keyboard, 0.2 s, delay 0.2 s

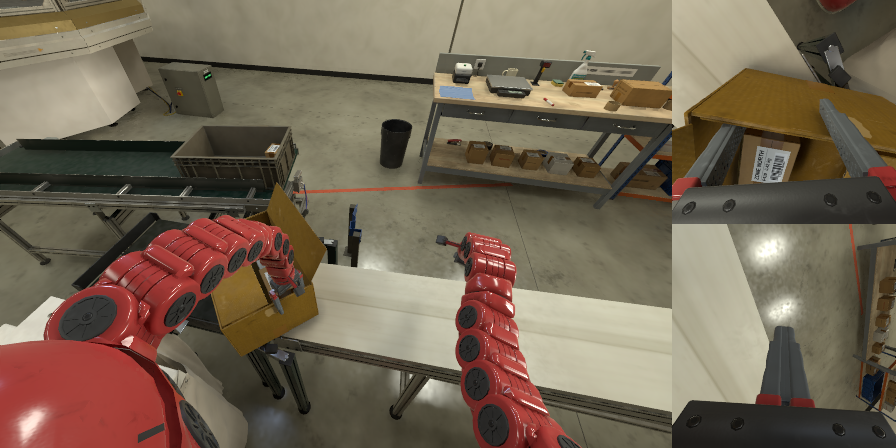R 397 702 557, 19 82 55, 46 -56 68, 0. L -145 804 450, 5 100 -1, -68 3 -73, 80. Camera 955, 0 71 71, 100 0 0

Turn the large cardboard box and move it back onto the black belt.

L> a28 f2 s1 e5
